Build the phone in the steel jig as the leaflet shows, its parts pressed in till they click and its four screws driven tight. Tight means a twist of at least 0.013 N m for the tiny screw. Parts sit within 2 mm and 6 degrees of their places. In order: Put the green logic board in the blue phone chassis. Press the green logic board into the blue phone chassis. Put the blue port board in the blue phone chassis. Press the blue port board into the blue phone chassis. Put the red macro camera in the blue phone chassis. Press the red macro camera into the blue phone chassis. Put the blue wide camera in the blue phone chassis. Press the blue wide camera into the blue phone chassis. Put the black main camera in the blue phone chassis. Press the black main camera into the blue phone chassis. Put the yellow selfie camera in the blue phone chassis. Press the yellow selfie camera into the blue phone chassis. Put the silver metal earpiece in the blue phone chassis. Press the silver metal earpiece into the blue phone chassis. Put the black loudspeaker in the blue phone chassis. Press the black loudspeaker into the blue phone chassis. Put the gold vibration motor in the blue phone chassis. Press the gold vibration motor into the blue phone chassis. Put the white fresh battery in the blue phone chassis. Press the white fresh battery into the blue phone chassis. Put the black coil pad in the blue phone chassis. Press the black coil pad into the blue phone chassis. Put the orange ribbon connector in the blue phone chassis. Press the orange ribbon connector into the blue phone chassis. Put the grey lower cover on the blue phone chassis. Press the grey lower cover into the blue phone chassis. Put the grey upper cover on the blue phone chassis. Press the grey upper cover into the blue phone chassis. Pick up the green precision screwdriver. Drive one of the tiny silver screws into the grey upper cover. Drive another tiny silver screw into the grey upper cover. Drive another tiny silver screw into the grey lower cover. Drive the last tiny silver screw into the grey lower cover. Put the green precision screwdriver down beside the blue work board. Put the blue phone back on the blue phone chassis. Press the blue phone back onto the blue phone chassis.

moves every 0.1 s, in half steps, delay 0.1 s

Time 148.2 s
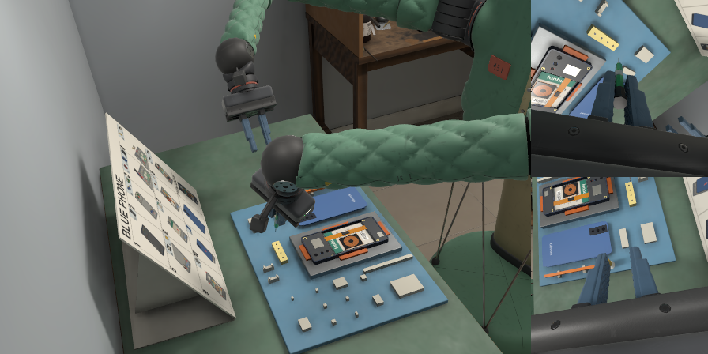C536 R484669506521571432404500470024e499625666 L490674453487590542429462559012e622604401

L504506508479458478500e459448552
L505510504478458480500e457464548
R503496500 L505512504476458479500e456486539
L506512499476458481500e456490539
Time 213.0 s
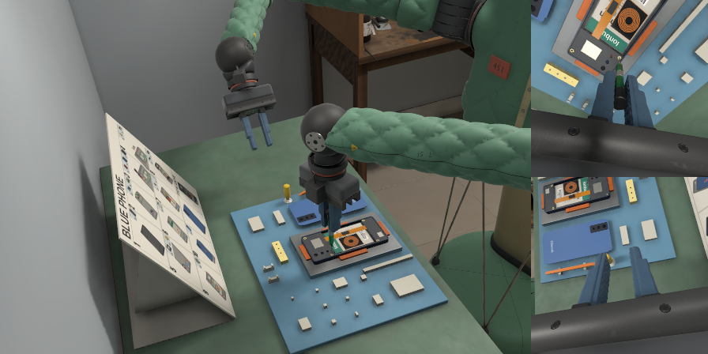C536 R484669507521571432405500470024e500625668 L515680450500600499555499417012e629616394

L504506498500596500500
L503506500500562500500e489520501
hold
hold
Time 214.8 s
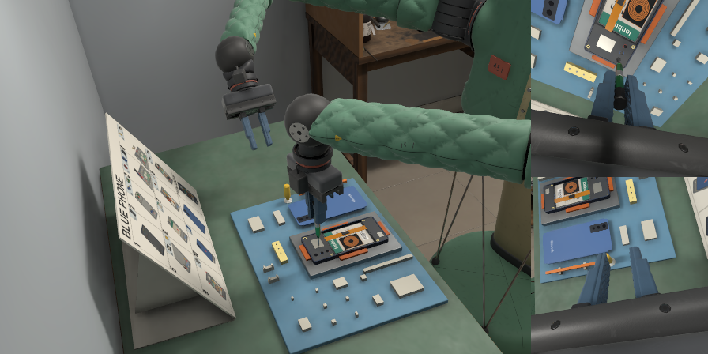C536 R484669507521571432405500470024e500625668 L508675452501600500559500419012e624614397

L460496512499398502500e451490533
L463498512499398502500e454490533
L464498510500400500500e454494533
L468500508500402500500e458496531
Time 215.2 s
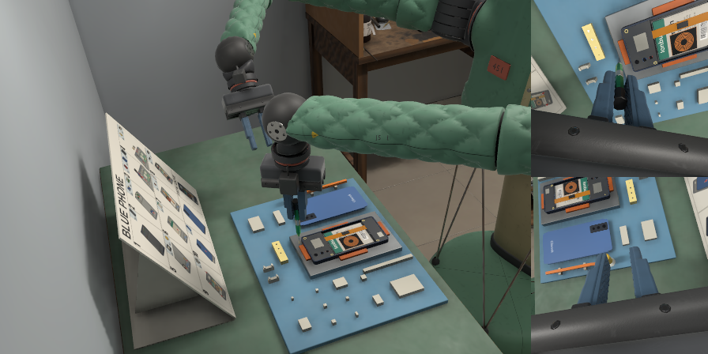C536 R484669507521571432405500470024e500625668 L499675454500600500599499483012e616610403

L472504506499400502500e462496529
L478508506499400502500e466496527
L481508505502400501500e470494525
L488508506502406501500
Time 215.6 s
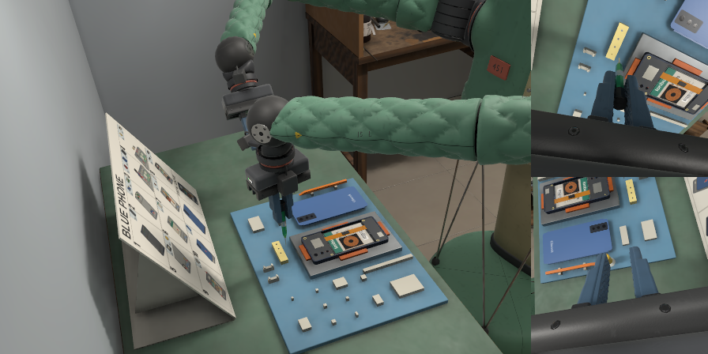C536 R484669507521571432405500470024e500625668 L492677456500600500583500556012e610607408

L493508502500418500500
L497510500500438500500e479506514
L500508500500458500500e482504514
L503504500500476500500
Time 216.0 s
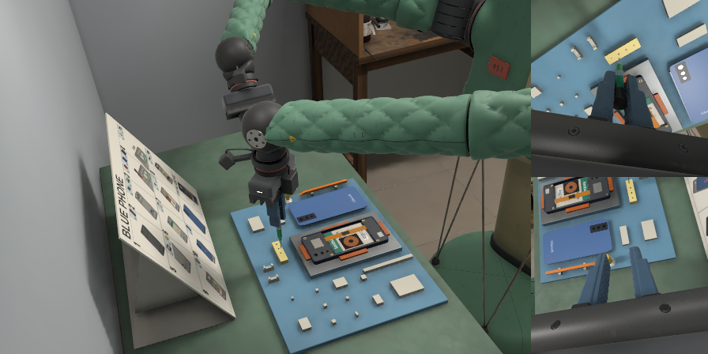C536 R484669507521571432405500470024e500625668 L490680456500600500541500591012e608604411

L503502500
L503498500500498500500
hold
hold
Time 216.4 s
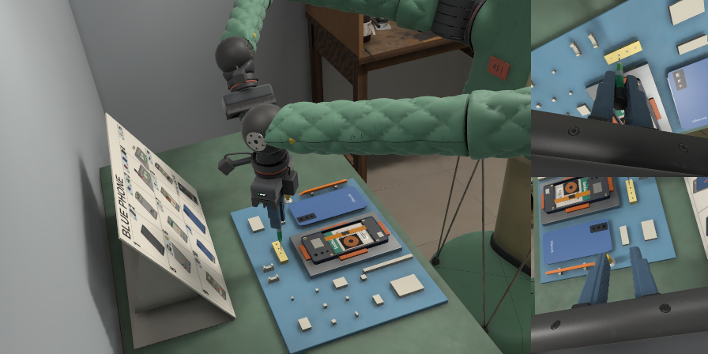C536 R484669507521571432405500470024e500625668 L490681456501600500534500594012e608604411

L502502501
L500504500
L500506500
L503504500
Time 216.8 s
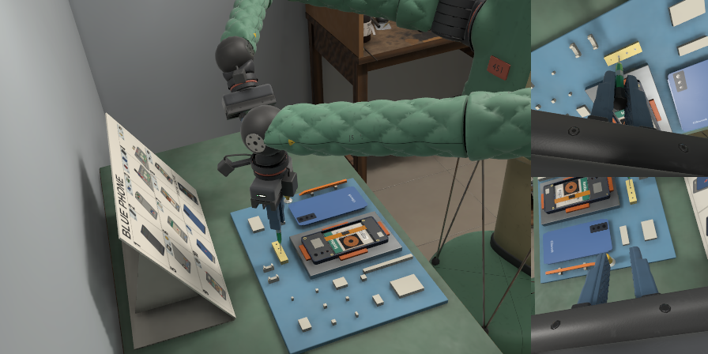C536 R484669507521571432405500470024e500625668 L490682456501600500534500594012e607604412

hold
L503498500
L503498500
hold
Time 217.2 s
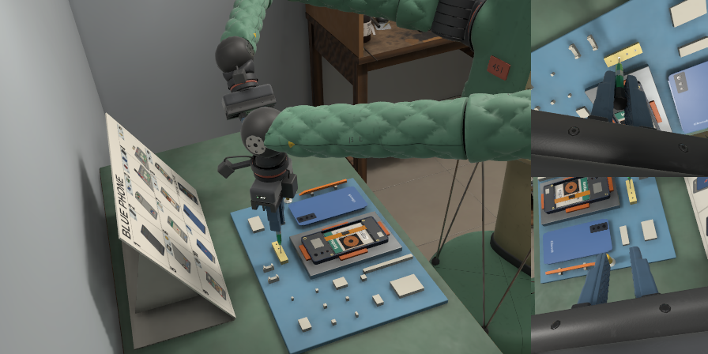C536 R484669507521571432405500470024e500625668 L490683457501600500535500594012e607605411

hold
L503496500
L503494500
L503492500
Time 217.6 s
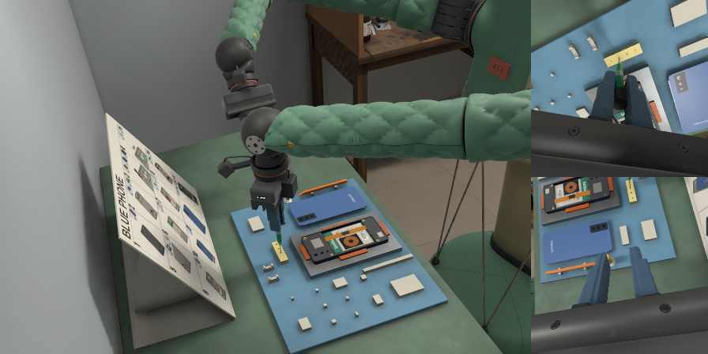C536 R484669507521571432405500470024e500625668 L490682457501600500535500594012e607605411

L503488500499498502500
L503486500499492502500
L504484501502484501500
L507480501502468501500e490494510
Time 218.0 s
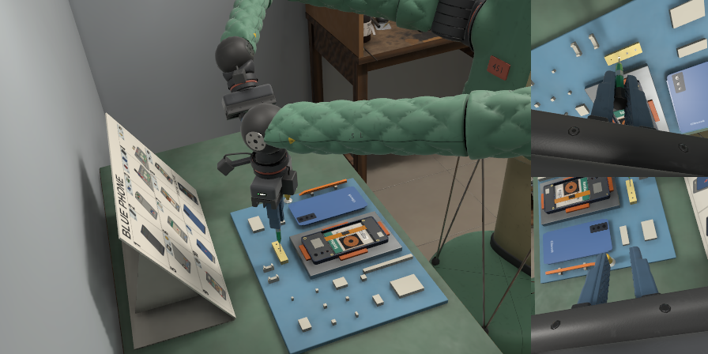C536 R484669507521571432405500470024e500625668 L490681457500600500530500595012e607604412

L507478501500450500500e489486514
L510478503500432500500e490482515
L516484505500418500500e495482513
L519484508500410500500e497478513
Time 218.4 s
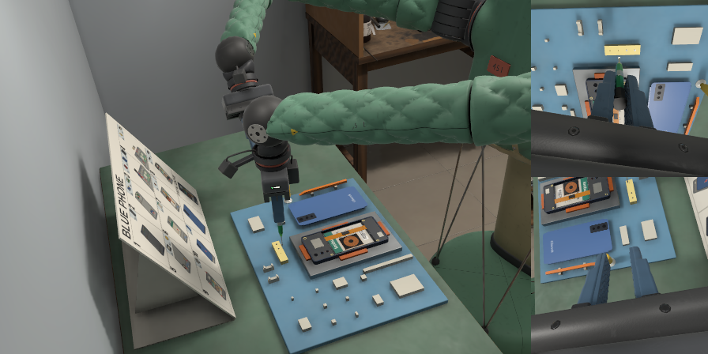C536 R484669507521571432405500470024e500625668 L491677457500600500487500599012e609599413

L523488510500406500500e496476515
L523490510500406500500e498474516
L524496509500404500500e496474518
L524496509500404500500e495474519
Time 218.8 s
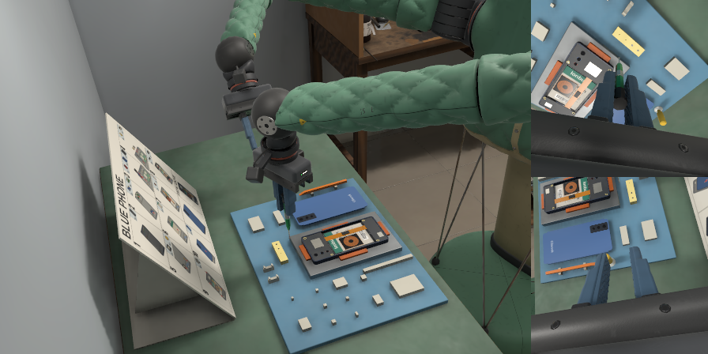C536 R484669507521571432405500470024e500625668 L495675459500600500426500567012e611591415

L521496509500402500500e494474521
L521498509500402500500e493474522
L518498509500404500500e492472527
L515500507500408500500e491474528
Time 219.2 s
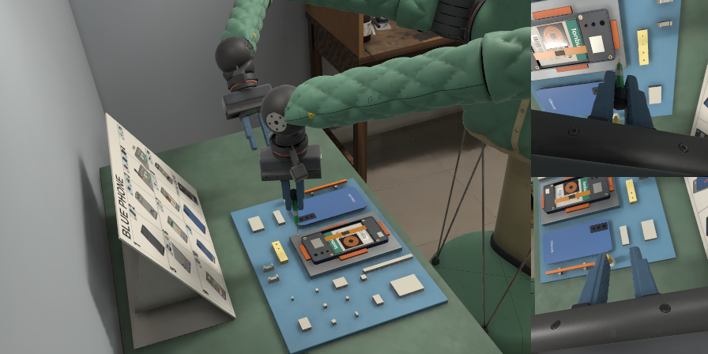C536 R484669507521571432405500470024e500625668 L500676461500600500400500499012e613582419

L516500505500412500500e489476527
L515500504500424500500e489482524
L510502503500440500500e486490522
L508504503499460502500
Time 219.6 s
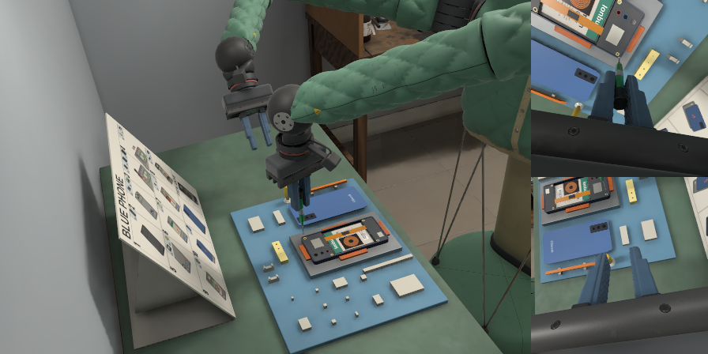C536 R484669507521571432405500470024e500625668 L502676463500600500419500441012e614574424

L506504499499478502500
L504502498500490500500
L503502500
hold
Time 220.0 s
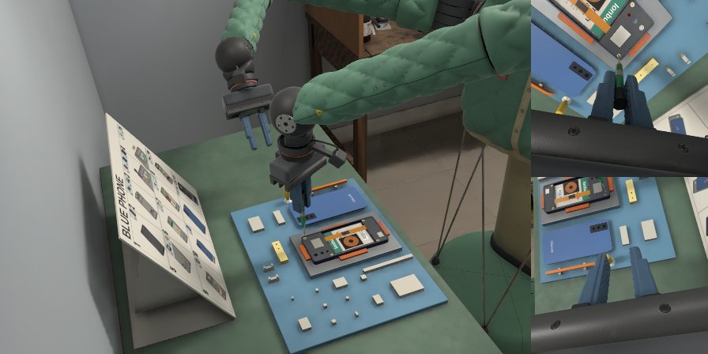C536 R484669507521571432405500470024e500625668 L503678463500600500430500429012e614571426

hold
L504498501
hold
hold
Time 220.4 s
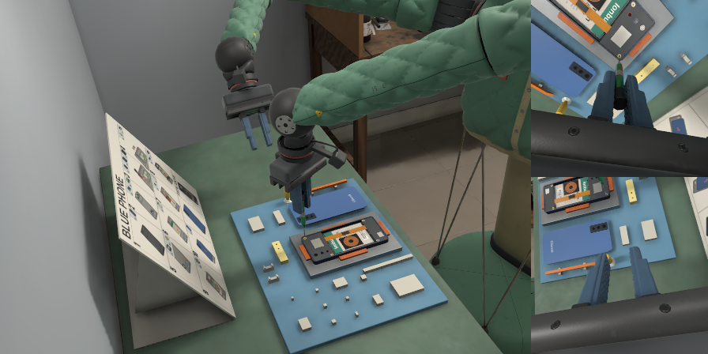C536 R484669507521571432405500470024e500625668 L503678463500600500429500429012e614572426

hold
hold
hold
L504498498
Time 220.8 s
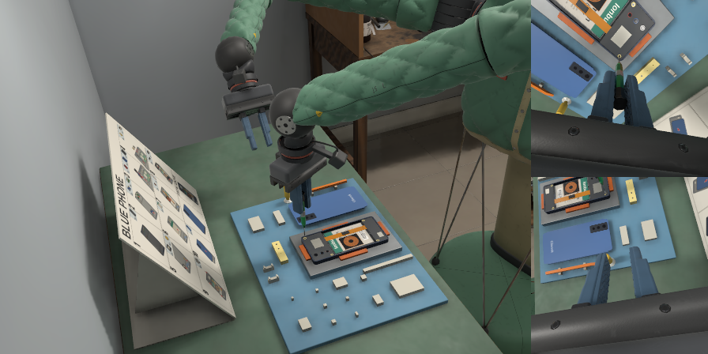C536 R484669507521571432405500470024e500625668 L503678463500600500429500429012e614572426

L504500498
hold
hold
L503498500
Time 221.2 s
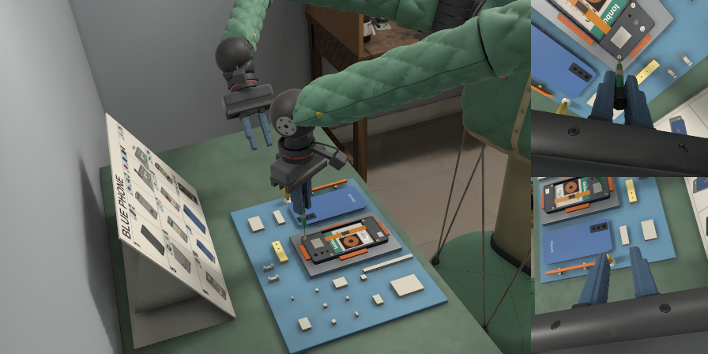C536 R484669507521571432405500470024e500625668 L503679463500600500429500429012e614572426

hold
hold
hold
hold
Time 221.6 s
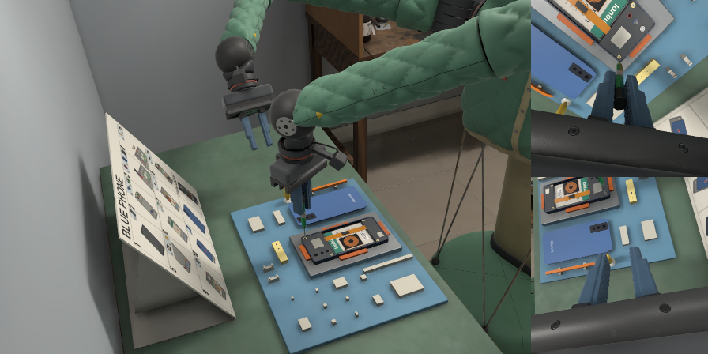C536 R484669507521571432405500470024e500625668 L503679463500600500429500429012e614572426

hold
hold
hold
L503498500
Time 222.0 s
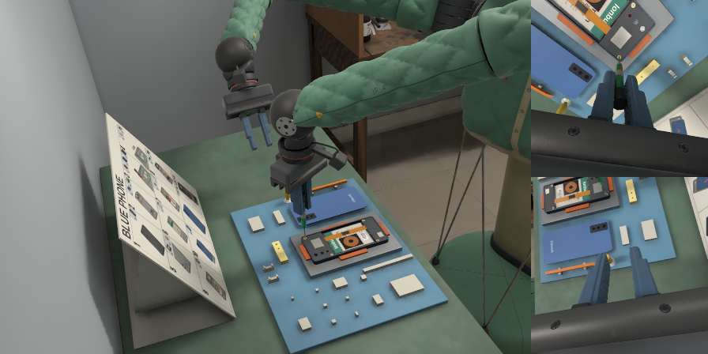C536 R484669507521571432405500470024e500625668 L503679463500600500429500429012e614572426

hold
hold
hold
hold
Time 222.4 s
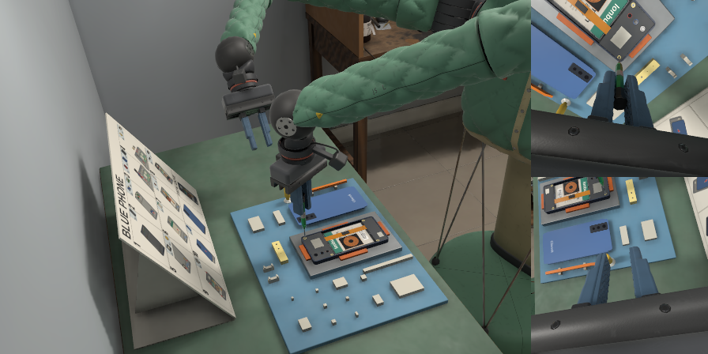C536 R484669507521571432405500470024e500625668 L503679463500600500429500429012e614572426

hold
hold
hold
hold
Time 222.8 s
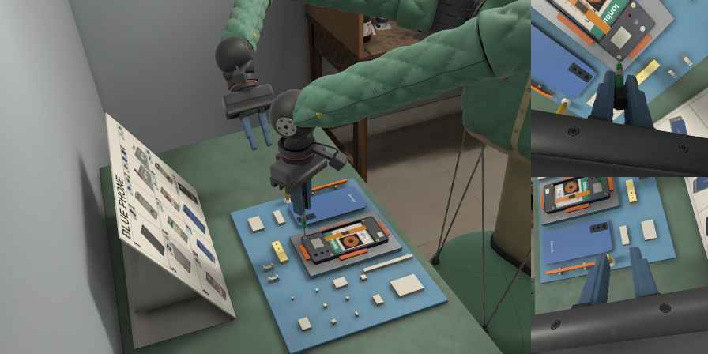C536 R484669507521571432405500470024e500625668 L503679463500600500429500429012e614572426

hold
hold
hold
hold
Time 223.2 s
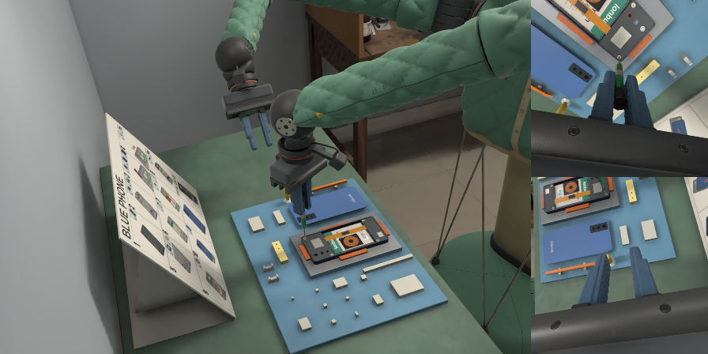C536 R484669507521571432405500470024e500625668 L503679463500600500429500429012e614572426

hold
hold
L501498498
hold
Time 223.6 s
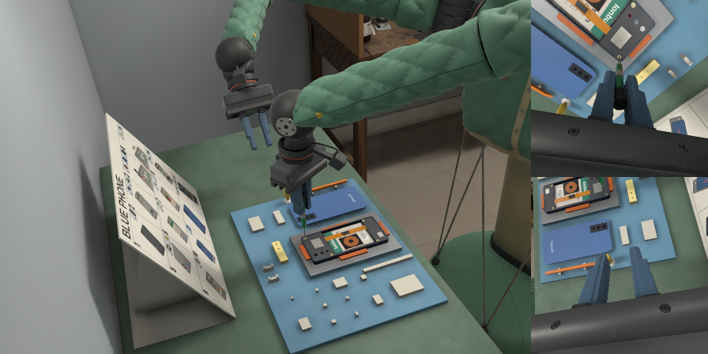C536 R484669507521571432405500470024e500625668 L503679463500600500429500429012e614572426

L503498500
hold
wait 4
L504498501
hold
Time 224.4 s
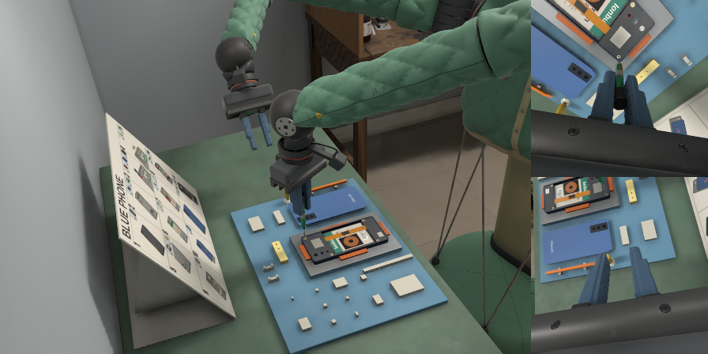C536 R484669507521571432405500470024e500625668 L503679463500600500429500429012e614572426

hold
hold
hold
hold
L503496500
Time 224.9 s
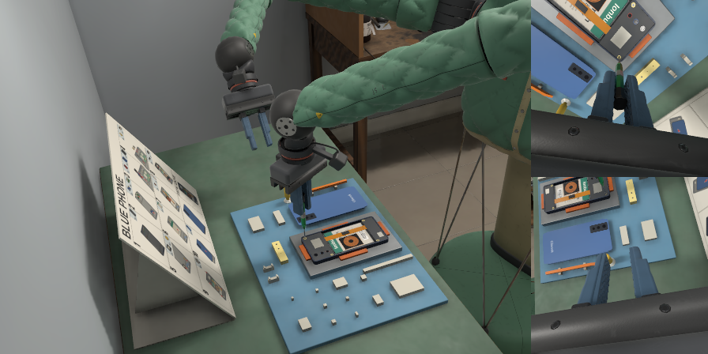C536 R484669507521571432405500470024e500625668 L503679463500600500429500429012e614572426

hold
hold
L503496500
hold
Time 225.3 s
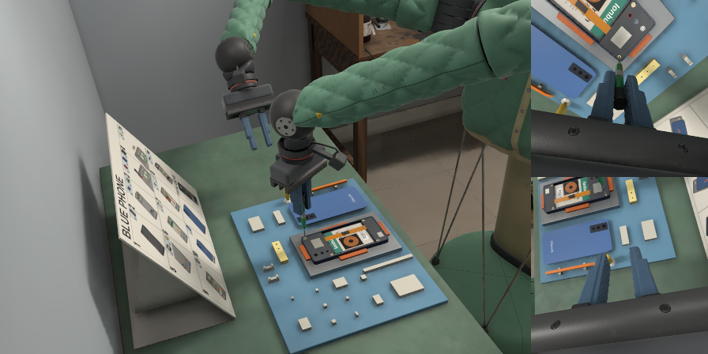C536 R484669507521571432405500470024e500625668 L503679463500600500429500429012e614572426

hold
L503496500
hold
hold
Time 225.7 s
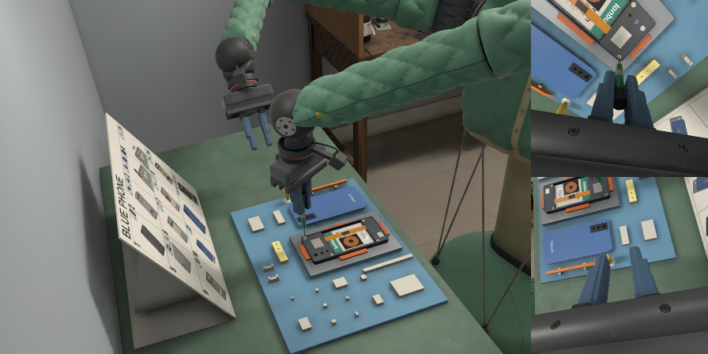C536 R484669507521571432405500470024e500625668 L503679463500600500429500429012e614572426

hold
hold
hold
hold
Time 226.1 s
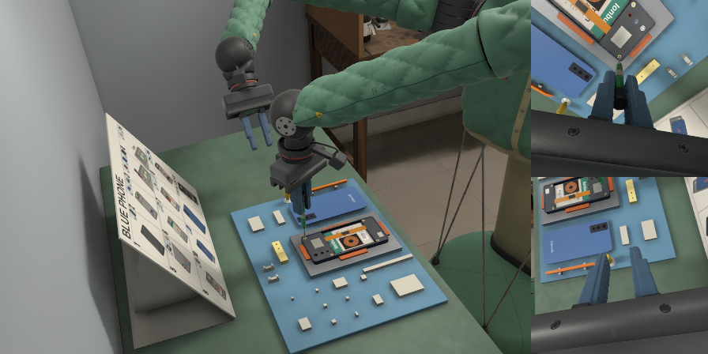C536 R484669507521571432405500470024e500625668 L503679463500600500429500429012e614572426

hold
hold
hold
hold
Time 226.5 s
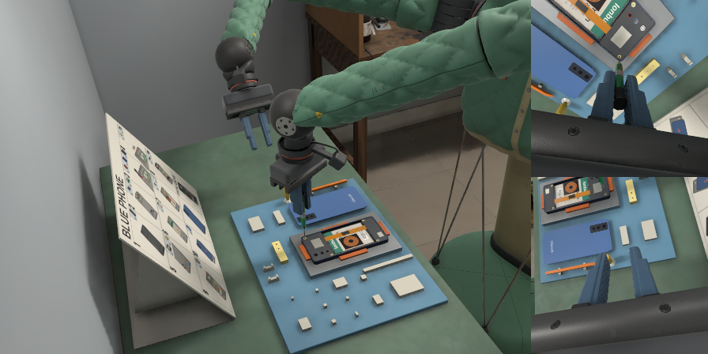C536 R484669507521571432405500470024e500625668 L503679463500600500429500429012e614572426

hold
hold
hold
hold
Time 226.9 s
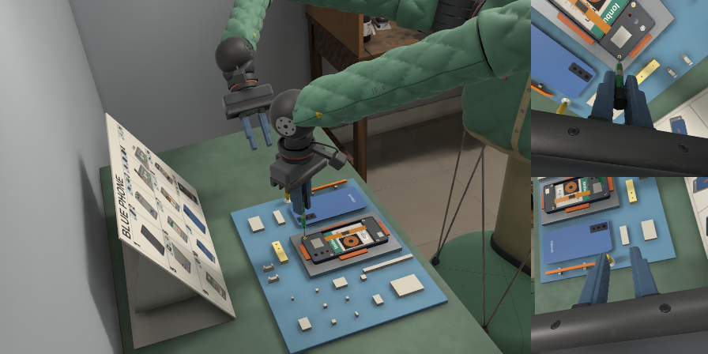C536 R484669507521571432405500470024e500625668 L503679463500600500429500429012e614572426

hold
hold
hold
hold
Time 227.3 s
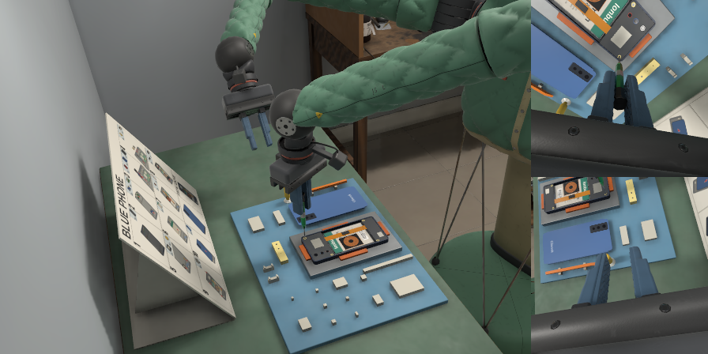C536 R484669507521571432405500470024e500625668 L503679463500600500429500429012e614572426

hold
hold
hold
hold
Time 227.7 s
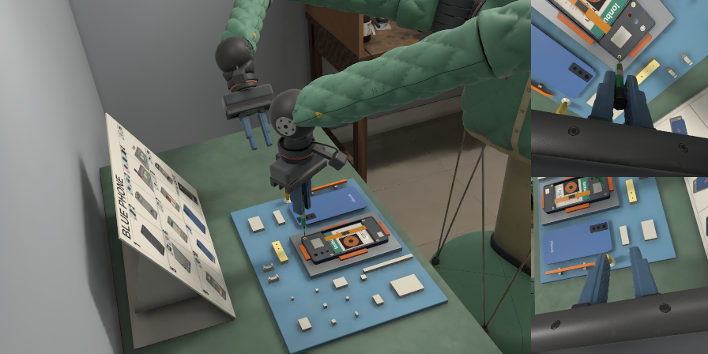C536 R484669507521571432405500470024e500625668 L503679463500600500429500429012e614572426

hold
hold
hold
hold
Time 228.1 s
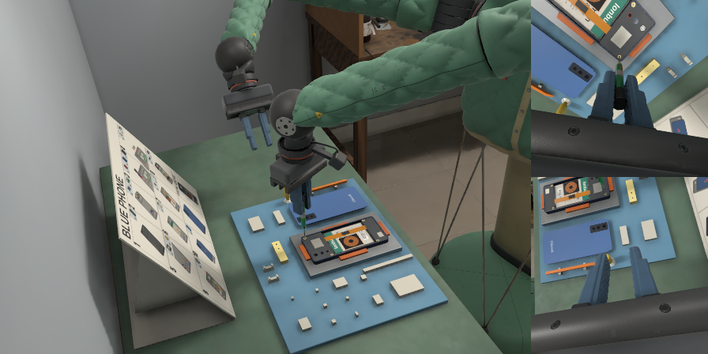C536 R484669507521571432405500470024e500625668 L503679463500600500429500429012e614572426

hold
hold
hold
hold
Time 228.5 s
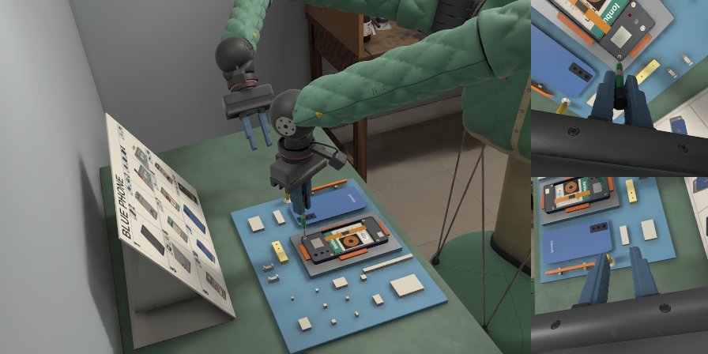C536 R484669507521571432405500470024e500625668 L503679463500600500429500429012e614572426

hold
hold
hold
hold
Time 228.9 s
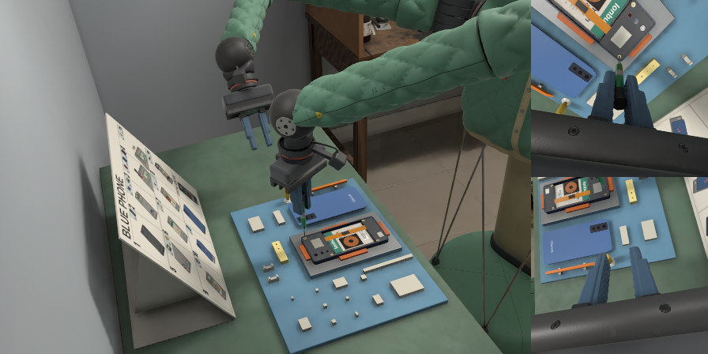C536 R484669507521571432405500470024e500625668 L503679463500600500429500429012e614572426

hold
hold
hold
hold
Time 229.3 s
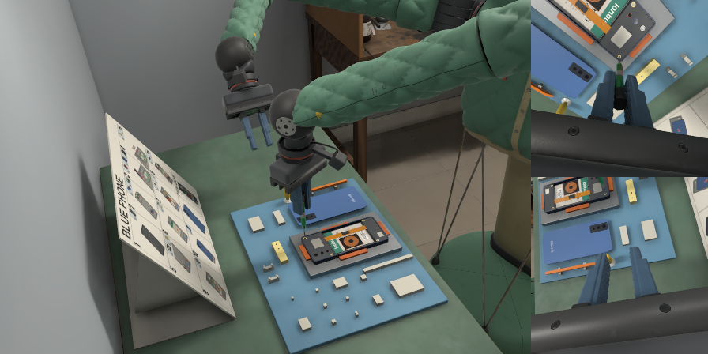C536 R484669507521571432405500470024e500625668 L503679463500600500429500429012e614572426

hold
hold
hold
hold
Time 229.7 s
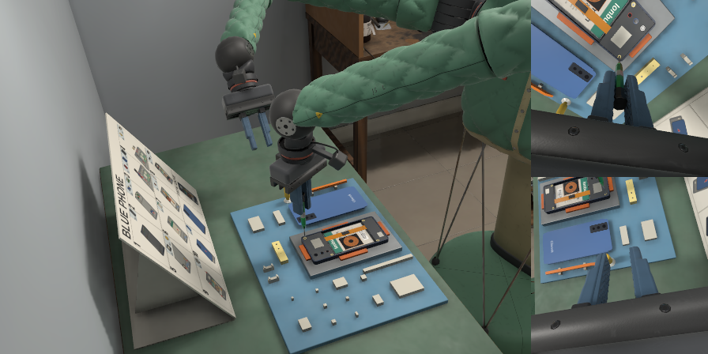C536 R484669507521571432405500470024e500625668 L503679463500600500429500429012e614572426

hold
hold
hold
hold
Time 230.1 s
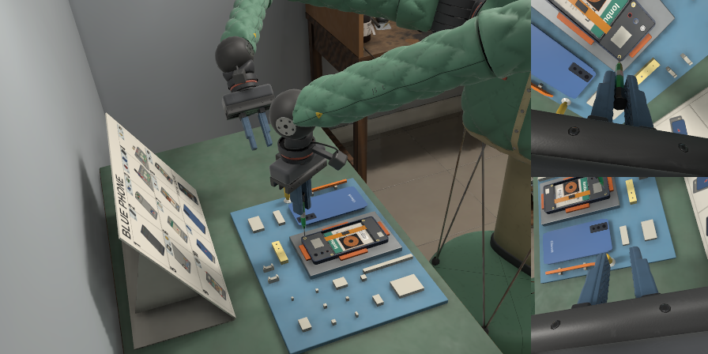C536 R484669507521571432405500470024e500625668 L503679463500600500429500429012e614572426

hold
hold
hold
hold
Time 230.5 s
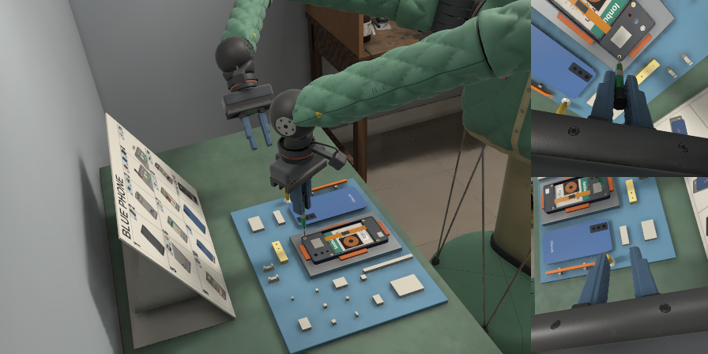C536 R484669507521571432405500470024e500625668 L503679463500600500429500429012e614572426

hold
hold
hold
hold
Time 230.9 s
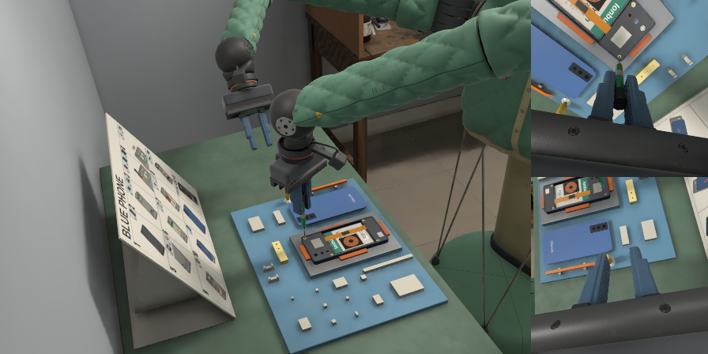C536 R484669507521571432405500470024e500625668 L503679463500600500429500429012e614572426

hold
hold
L503498500
hold
